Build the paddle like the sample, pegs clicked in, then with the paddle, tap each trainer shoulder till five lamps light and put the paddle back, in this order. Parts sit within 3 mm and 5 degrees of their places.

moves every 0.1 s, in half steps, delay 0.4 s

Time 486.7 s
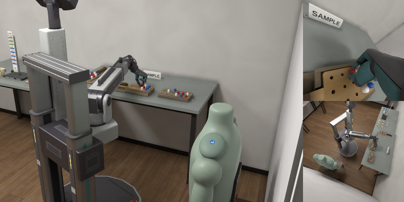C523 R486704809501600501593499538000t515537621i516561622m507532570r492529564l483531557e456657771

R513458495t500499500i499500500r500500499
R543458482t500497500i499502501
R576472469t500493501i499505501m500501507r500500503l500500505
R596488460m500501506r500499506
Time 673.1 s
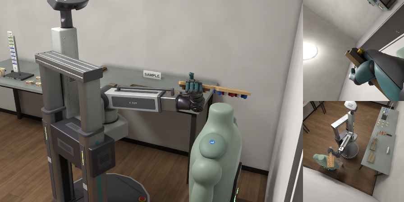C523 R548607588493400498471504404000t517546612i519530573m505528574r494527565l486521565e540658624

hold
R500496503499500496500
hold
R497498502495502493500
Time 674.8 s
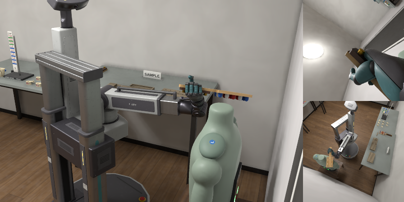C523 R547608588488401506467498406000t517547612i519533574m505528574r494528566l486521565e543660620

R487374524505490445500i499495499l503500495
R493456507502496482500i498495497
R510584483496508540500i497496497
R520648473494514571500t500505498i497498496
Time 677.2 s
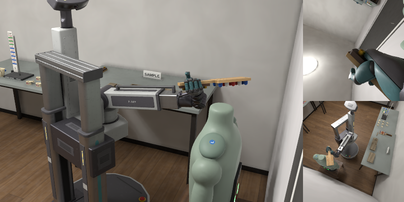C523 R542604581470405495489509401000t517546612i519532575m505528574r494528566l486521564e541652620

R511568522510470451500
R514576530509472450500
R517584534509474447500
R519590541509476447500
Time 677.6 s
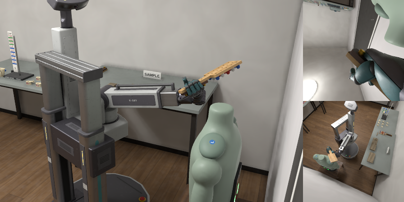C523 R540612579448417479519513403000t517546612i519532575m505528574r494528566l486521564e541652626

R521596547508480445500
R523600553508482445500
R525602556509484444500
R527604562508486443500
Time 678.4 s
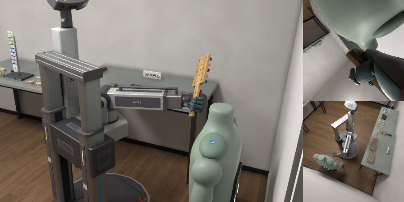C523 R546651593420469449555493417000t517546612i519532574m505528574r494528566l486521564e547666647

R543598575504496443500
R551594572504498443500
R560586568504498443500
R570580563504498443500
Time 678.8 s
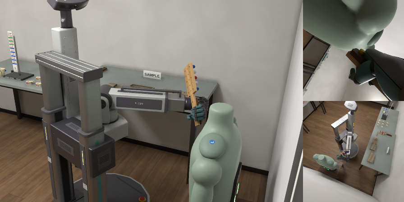C523 R552675607418503442555472421000t517546612i519532574m505528574r494528566l486521564e552676660

R579576559504498443500
R587572553503498442500i499500499
R596564545504498440500i499501498
R603560537503500439500i499501496
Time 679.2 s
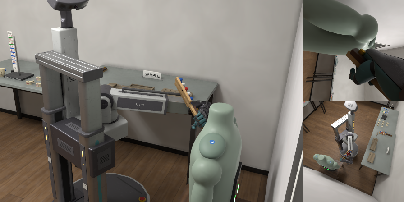C523 R562696622427534440542452423000t517546612i519531574m505528574r494528566l486521565e560686673

R610558530501500436500t502506498i500502494r500500498
R615556521497502431500t502507498i501501493m500501499r500500497
R616554508494508426500i502500492
R620554496493512421500
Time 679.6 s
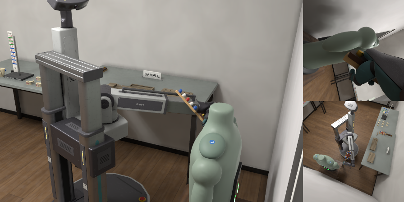C523 R581712633445561443523445419000t516544613i519531576m505528574r493528566l485522566e575691681

R615552479500516427500i500498489
R614546463507516434500t501510498i499497487m500500498
R609542442516514440500t500505499i499498486
R600534424525508448500t500502499i498500494m500499500
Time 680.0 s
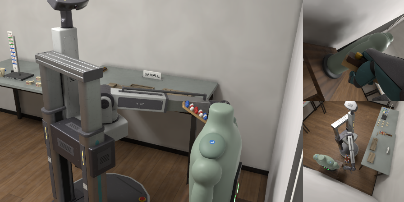C523 R605724638469584455506454411000t515538614i519533580m505529575r493528568l485524570e591690682

R589528405531502454500i498500498l502500497
R578522396532500455500t501503499i499501503m500500501
R561510396530498459500
R544500407525498465500
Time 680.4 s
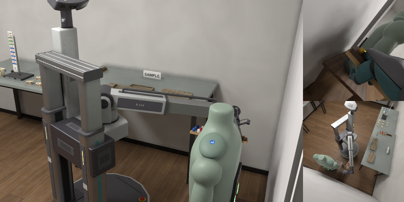C523 R630735631504594465482467408000t517546612i519531570m505529573r494528567l486521567e604694673

R530494428519498474500i502500505
R519494447512498482500i503500507
R509494471506498491500i503500507
R503494490503500498500
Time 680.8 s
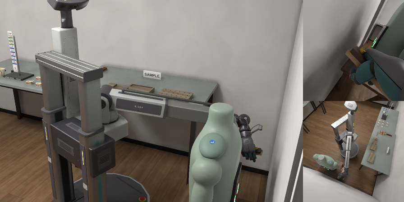C523 R647741612534593485474494404000t517547612i518532571m505529574r494528567l485522567e610694649

Ri500499503
R498496501502500506500i497499501
hold
R498496501502500506500
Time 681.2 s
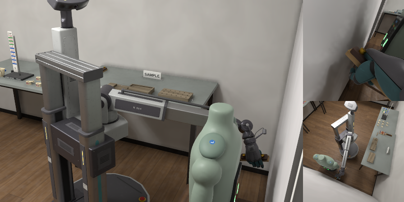C523 R653741600548588494475507403000t517547612i521532575m505529574r494528567l485522567e608693635

hold
R500496503502500506500
hold
hold
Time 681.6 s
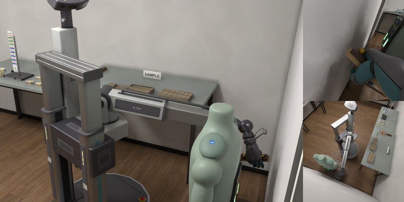C523 R653740600547588494475507403000t517546612i519531575m505529574r494528567l485522567e608693635

hold
hold
hold
R496488522503496505500
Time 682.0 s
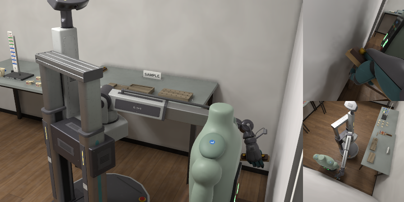C523 R653740600546589494475507403000t517546612i519531575m505529574r494528567l485522567e609692635

R494478546503492505500
R489466574506486505500
R486458594507484507500
R479452613507478507500
R476448625507474507500
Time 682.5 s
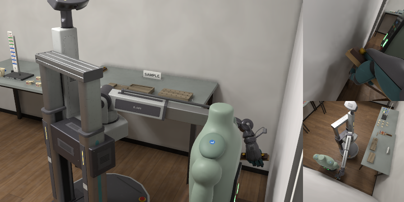C523 R652739603545589496477508403000t517546612i519531575m505529574r494528567l485522567e609692636

R469446632509472509500
R463446631507472510500
R461448631507472510500
R458450631507470510500
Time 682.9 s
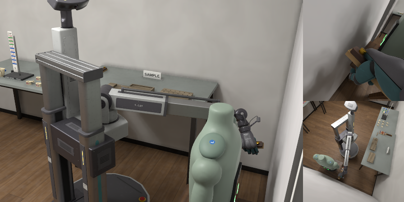C523 R649731623544590505489510401000t517546612i519531575m505529574r494528567l485522567e603684649

R451452628506466508500
R447452629504464509500
R444454628503464508500
R440456626501462509500
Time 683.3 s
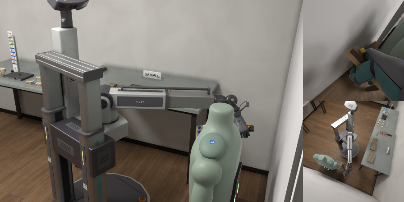C523 R641721651538591516508514401000t517546612i519531575m505529574r494528567l485522567e593673667

R436456624499460508500
R432456622497458510500
R428458620496456508500
R424460620495454506500
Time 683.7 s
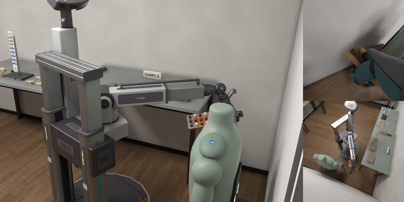C523 R630712677530592526532516407000t517546612i519531575m505529574r494528567l485522567e580664683

R422462619492452506500
R419464617489448505500
R415466615486448505500
R411468613485446503500
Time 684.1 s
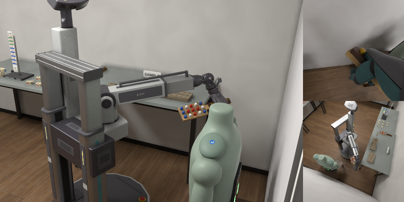C523 R615703702518593531558515420000t517546612i519531575m505529574r494528567l485522567e565657699

R408472612486446500500
R407472610484446499500
R403476608484446499500
R400480608484446499500
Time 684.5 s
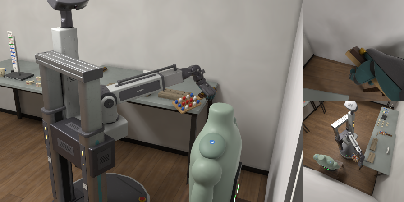C523 R597696726507596527582510444000t517546612i519531575m505529574r494528567l485522567e548651713

R399482606486448500500
R396486603486450500500
R393490601487450499500
R391492599490452500500
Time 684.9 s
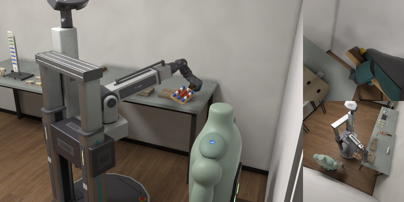C523 R577691748501598518597503478000t517546612i519531575m505529574r494528567l485522567e531647726

R390494598491456501500
R388498594491458501500
R383500591494460502500
R382502586494460502500
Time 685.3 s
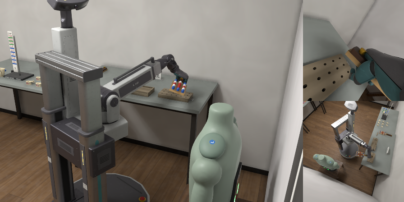C523 R554689769498600510599500513000t517546612i519531575m505529574r494528567l485522567e514645738

R379504581495462503500
R378504577493464505500
R374506572495466506500
R371506567496466505500
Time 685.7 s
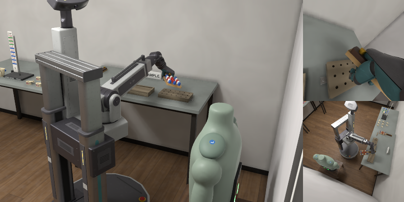C523 R530689787497600505591501541000t517546612i519531575m505529574r494528567l485522567e497645749

R369508561496466505500
R367506555496468505500
R364508550495468506500
R362508544495468506500
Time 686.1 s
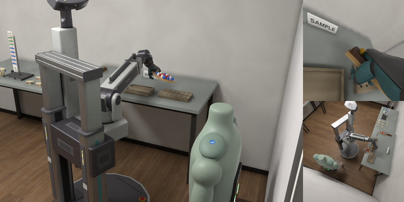C523 R504690803494600501578504562000t517546612i519531575m505529574r494528567l485522567e481645758

R362508537495470506500
R364508530495472506500
R379506522496474505500
R396506515496478505500
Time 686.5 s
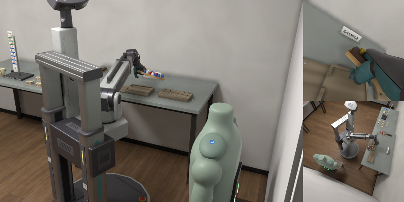C523 R472693814490599497559508580000t517546612i519531575m505529574r494528567l485522567e459646767

R421504510495484503500
R446502507497488502500
R473500504
hold
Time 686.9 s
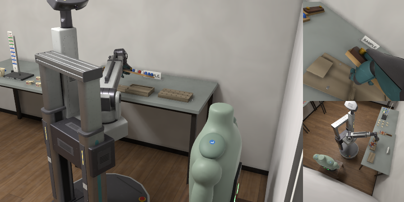C523 R449694819488599494545511589000t517546612i519531575m505529574r494528567l485522567e447647771

hold
R503498500498500497500
R503498500497500495500
hold
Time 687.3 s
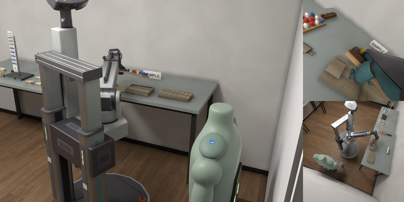C523 R439695820486599492538513591000t517546612i519531575m505529574r494528567l485522567e439647772

R503496500497500495500
hold
hold
R503498500498500497500
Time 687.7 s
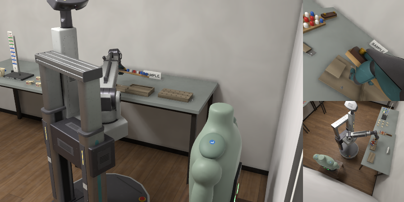C523 R439695820487599491538513591000t517546612i519531575m505529574r494528567l485522567e439647773

hold
R501500502499498498500
R500504503506494501500
R497508507513488505500
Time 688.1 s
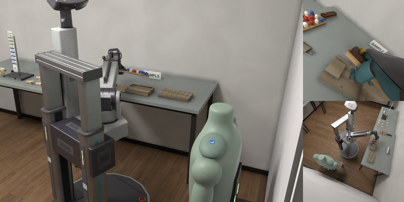C523 R439695820488599491539513591000t517546612i519531575m505529574r494528567l485522567e438647773

R495510511519484509500
R496512512523482511500
R496514512525482511500
R495514511524484510500
R497512510521486509500
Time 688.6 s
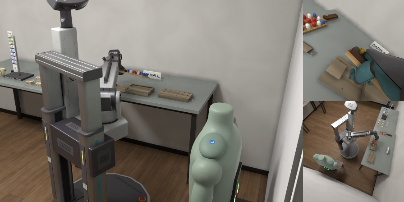C523 R438696821486599495534510593000t517546612i519531575m505529574r494528567l485522567e439649771

R499514506516488506500
R501520504510492503500
R501524502
R503528500
